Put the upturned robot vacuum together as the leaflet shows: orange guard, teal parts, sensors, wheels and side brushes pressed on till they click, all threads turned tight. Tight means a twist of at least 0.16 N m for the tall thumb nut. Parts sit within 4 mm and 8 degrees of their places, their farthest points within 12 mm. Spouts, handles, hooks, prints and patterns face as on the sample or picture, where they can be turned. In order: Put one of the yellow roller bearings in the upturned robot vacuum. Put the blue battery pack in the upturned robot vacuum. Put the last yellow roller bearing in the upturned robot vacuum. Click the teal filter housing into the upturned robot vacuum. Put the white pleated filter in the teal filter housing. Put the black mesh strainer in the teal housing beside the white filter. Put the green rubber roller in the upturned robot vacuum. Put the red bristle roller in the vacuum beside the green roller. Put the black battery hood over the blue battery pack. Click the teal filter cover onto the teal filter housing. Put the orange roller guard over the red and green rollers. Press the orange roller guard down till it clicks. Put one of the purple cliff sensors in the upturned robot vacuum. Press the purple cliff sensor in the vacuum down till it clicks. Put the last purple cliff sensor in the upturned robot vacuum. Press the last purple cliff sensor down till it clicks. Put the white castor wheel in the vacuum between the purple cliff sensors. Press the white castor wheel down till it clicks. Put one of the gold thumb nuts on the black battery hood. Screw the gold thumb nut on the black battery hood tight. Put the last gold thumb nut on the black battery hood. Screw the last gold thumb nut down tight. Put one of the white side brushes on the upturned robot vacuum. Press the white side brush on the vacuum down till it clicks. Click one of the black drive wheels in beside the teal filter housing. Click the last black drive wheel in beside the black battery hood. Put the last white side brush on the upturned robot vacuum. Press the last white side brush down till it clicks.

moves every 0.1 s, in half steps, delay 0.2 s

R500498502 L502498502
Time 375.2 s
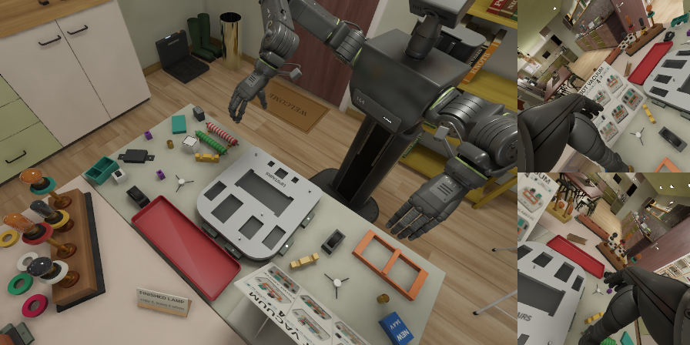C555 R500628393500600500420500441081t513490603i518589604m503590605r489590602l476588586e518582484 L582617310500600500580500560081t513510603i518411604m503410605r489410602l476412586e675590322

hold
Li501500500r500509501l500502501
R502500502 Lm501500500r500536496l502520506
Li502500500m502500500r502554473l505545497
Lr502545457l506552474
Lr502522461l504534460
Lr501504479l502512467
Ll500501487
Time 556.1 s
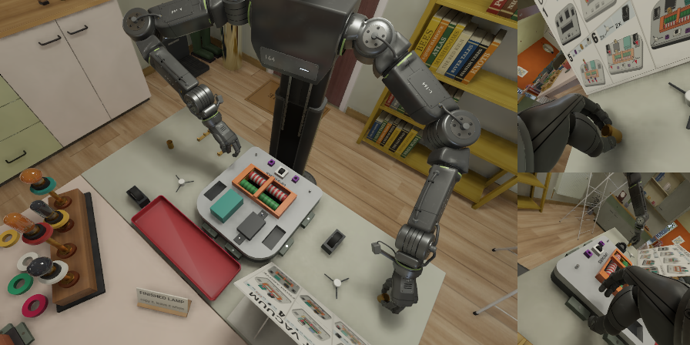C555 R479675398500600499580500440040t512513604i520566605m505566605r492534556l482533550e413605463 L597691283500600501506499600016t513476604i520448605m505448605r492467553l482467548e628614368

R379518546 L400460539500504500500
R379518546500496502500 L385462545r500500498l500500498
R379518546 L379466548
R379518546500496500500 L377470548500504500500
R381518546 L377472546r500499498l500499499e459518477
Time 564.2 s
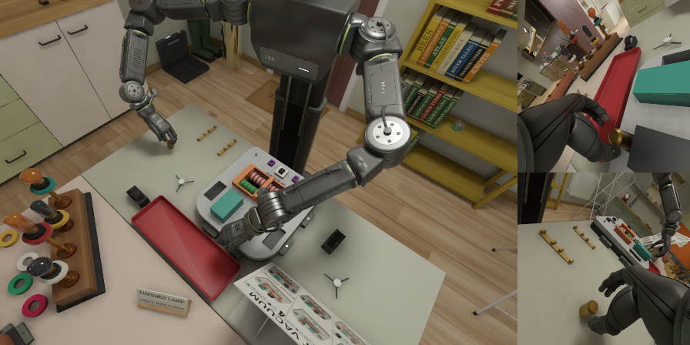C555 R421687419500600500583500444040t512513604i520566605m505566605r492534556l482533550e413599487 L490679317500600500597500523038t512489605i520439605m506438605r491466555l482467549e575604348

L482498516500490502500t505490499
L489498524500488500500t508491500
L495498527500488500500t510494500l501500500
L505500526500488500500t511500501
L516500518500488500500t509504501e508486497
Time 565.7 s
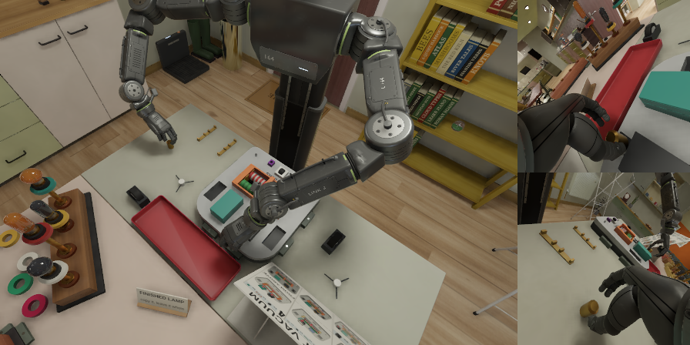C555 R421687419500600500583500444040t512513604i520566605m505566605r492534556l482533550e413599487 L491679317500600501589500545041t519492605i520439605m506438605r491466556l482467550e576600347

L476498503500490500500t494488499
L478498513500490500500t500488499
L484498518500490500500t505491500
L493498523500490502500t509494500
L501498524500490502500t511498501
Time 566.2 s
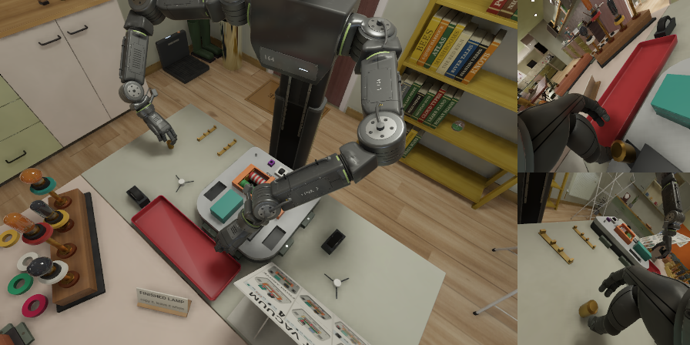C555 R421687419500600500583500444040t512513604i520566605m505566605r492534556l482533550e413599487 L488679315500600500586500551033t501484603i520439605m506438605r491466556l482467550e572601347

L511500521500490500500t512502501
L520500516500490500500t510507502
L527502507500490500500t507509502e516498498
L530502498500490500500t504512502
L529502492500490500500t500513502
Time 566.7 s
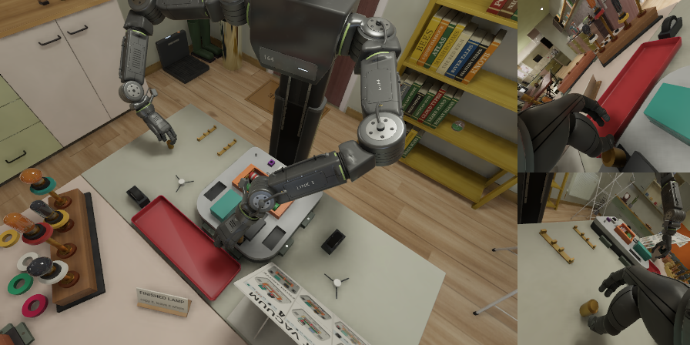C555 R420687419500600500583500444040t512513604i520566605m505566605r492534556l482533550e413599488 L487679319500600500582500557022t514473603i520439605m506438605r491466556l482467550e573602347

L525502491500492500500t495514502
Lt493512501
Lt490507501
Lt491502500
Lt492498500
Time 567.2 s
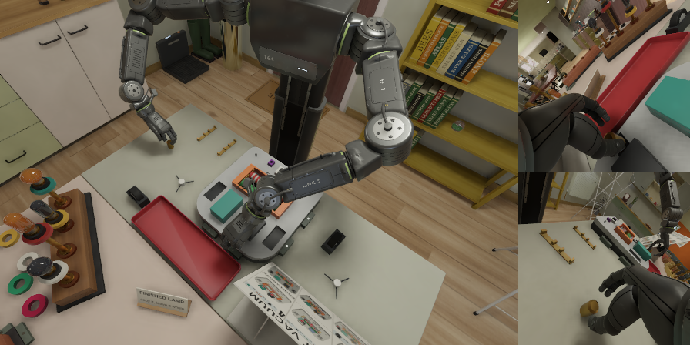C555 R421687419500600500583500444040t512513604i520566605m505566605r492534556l482533550e413599487 L492679319500600500578500563037t521488605i520439605m506438605r491466556l482467550e577601347

Lt497494500
Lt499493499
L502498502t501492499
L500498502t501491499
Lt501491499
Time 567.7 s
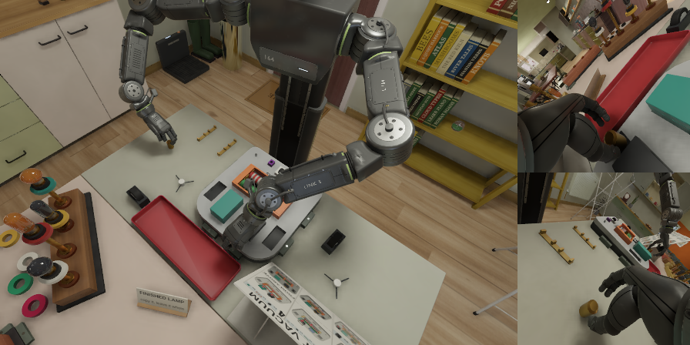C555 R421687419500600500583500444040t512513604i520566605m505566605r492534556l482533550e413599487 L492679318500600500578500563038t511489605i520439605m506438605r491466556l482467550e577601347

Lt501490499
Lt501489499
Lt502488499
Lt502487498
L499498496500498500500t502487498
L503498490500496500500t502486498
L502498482500492500500t502486498
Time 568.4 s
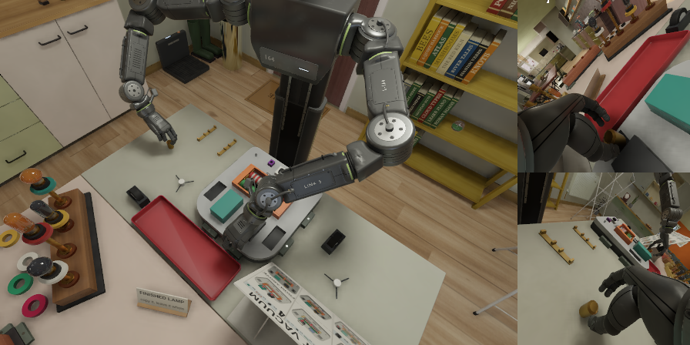C555 R421687419500600500583500444040t512513604i520566605m505566605r492534556l482533550e413599487 L492679319500600500578500563036t511487605i520439605m506438605r491466556l482467550e577601347

L497498478500490500500t502485498
L489498481500490500500t502484497
L480496488498490500500
L475496497498490502500t506487498
L474496505498490502500t507493499
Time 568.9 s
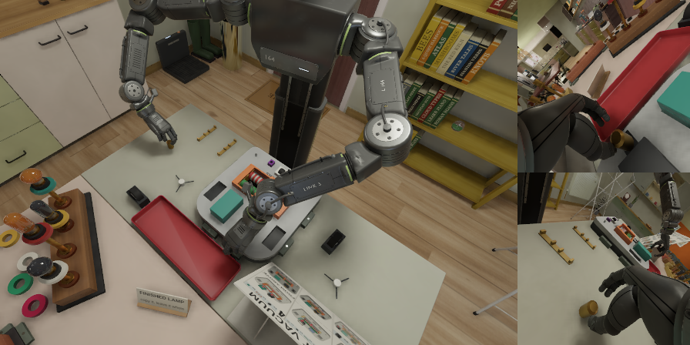C555 R421687419500600500583500444040t512513604i520566605m505566605r492534556l482533550e413599487 L492680315500600501574499567030t509481604i520439605m506438605r491466556l482467550e575602347

L479498513500488500500t506500501
L488498514500488500500t501507502
L496498515500490500500t498510502
L504498518500490500500t497510501
L512498517500490500500
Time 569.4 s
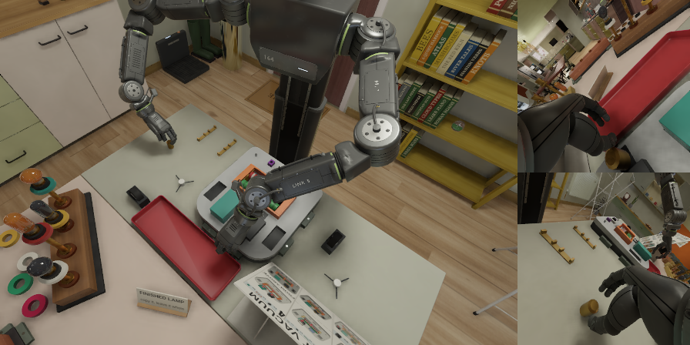C555 R420687419500600500583500444040t512513604i520566605m505566605r492534556l482533550e413599488 L487679316500600500569500573024t515475603i520439605m506438605r491466556l482467550e571603348

L522500513500490500500t497508501
L529500508500490500500t497509501
L532502500500490500500t495510501
L533502492500490500500t493510501
L528500484500490500500t491508501
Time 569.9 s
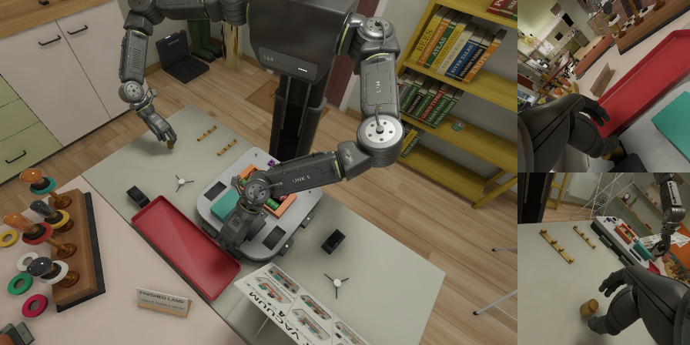C555 R420687419501600500583500444040t512513604i520566605m505566605r492534556l482533550e413599488 L489679319500600500563500578028t517479604i520439605m506438605r491466556l482467550e573604348

L521500479500490500500t490503500e504494499
L509500477500490500500t492498499
L497500480500490500500t496496499
L488498485500490500500t501495500
L483496492498490500500t504494500
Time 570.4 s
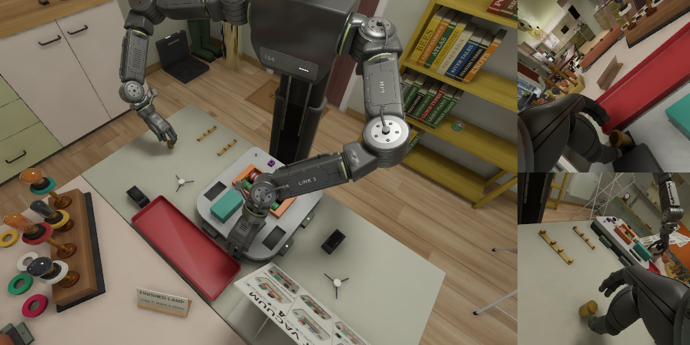C555 R421687419500600500583500444040t512513604i520566605m505566605r492534556l482533550e413599487 L493679315500600500557500582038t508489604i520439605m506438605r491466556l482467550e575604347

L480496499498490500500t506493500
L478498505500490500500t509491500
L479498511500490500500t512491500
L484498518500490500500t513493500
L493500523500490500500t513499501
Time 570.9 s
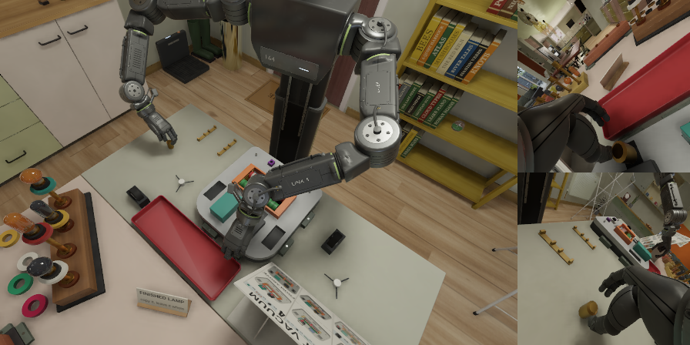C555 R421687419500600500583500444040t512513604i520566605m505566605r492534556l482533550e413599487 L490679313500600500550500586032t504482603i520439605m506438605r491466556l482467550e571604348

L505500524500490502500t510504501
L517500520500488502500t505506502
L526498513498488500500t502507501
L529500506500490500500t498506501
L530500498500490500500t496506501
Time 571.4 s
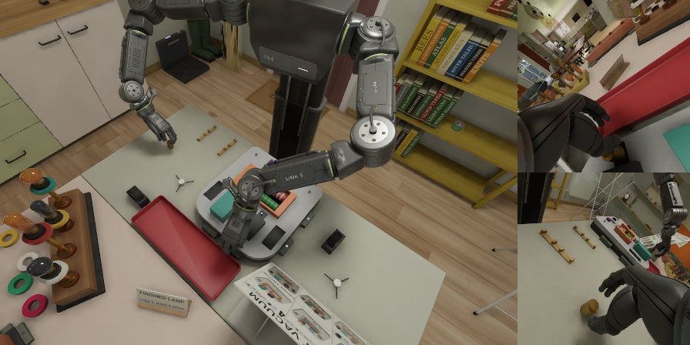C555 R420687420500600500583500444040t512513604i520566605m505566605r492534556l482533550e413599488 L489679317499600500544500590027t520478604i520439605m506438605r491466556l482467550e570605348

L527500492500490500500t492505501
L522500487500490500500t493504500
L517500480500490500500t491501500
L507500477500490500500t490497500
L497498476500490500500t489492499e476496501
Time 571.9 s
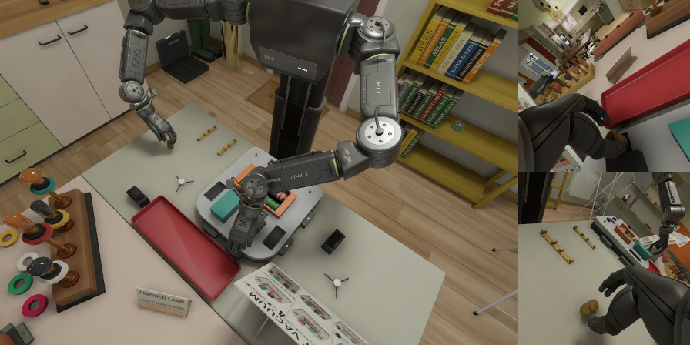C555 R420687420500600500583500444040t512513604i520566605m505566605r492534556l482533550e413599487 L494679317500600500537500593039t521490605i520439605m506438605r491466556l482467550e573606348

L487498479500490500500t490487499
L480498486500490500500t495484498
L477498495500490500500t501484499
L478498505498490500500t507486499
L484498514498490500500t510491500
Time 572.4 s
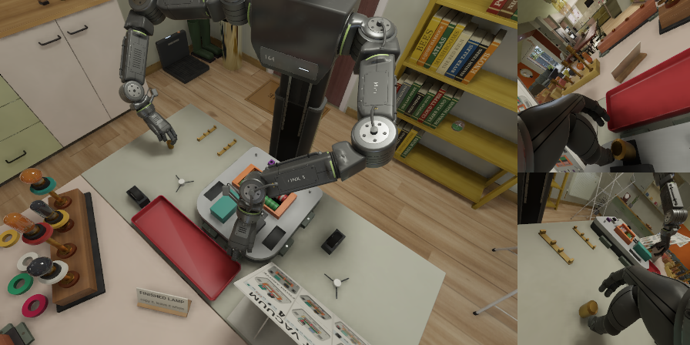C555 R421687419500600500583500444040t512513604i520566605m505566605r492534556l482533550e413599487 L493680313500600500529500596035t502486603i520439605m506438605r491466556l482467550e570605348

L491498521498490500500t511497501
L501498524500490500500t509503502
L511498523500490500500t507507502
L520500517500490500500t504510502
L526500513500490500500t500513502
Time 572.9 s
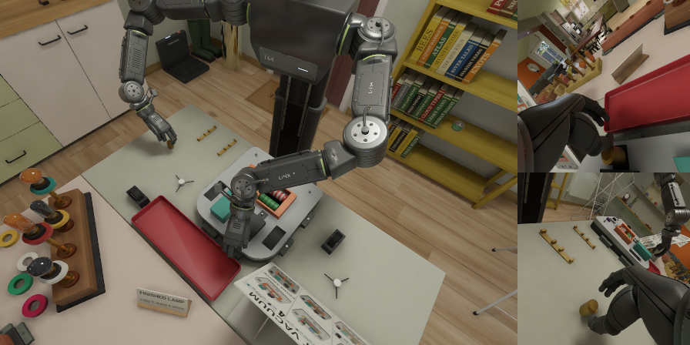C555 R420687419500600500583500444040t512513604i520566605m505566605r492534556l482533550e413599487 L490679315500600500522500598020t514471602i520439605m506438605r491466556l482467550e566606349

L527500509500492500500t496515502
Lt493516502
Lt491514502
Lt490509501
Lt489503500
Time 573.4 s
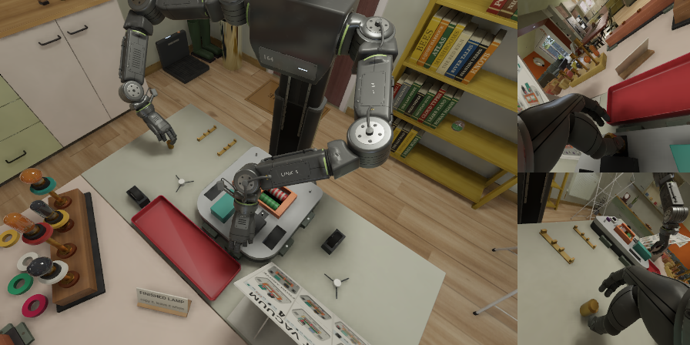C555 R420687419500600500583500444040t512513604i520566605m505566605r492534556l482533550e413599488 L493679318500600500516500599034t521485604i520439605m506438605r491466556l482467550e568606349

Lt492498499
Lt495496499
Lt497494499
L502498500t500493500
Lt501492500
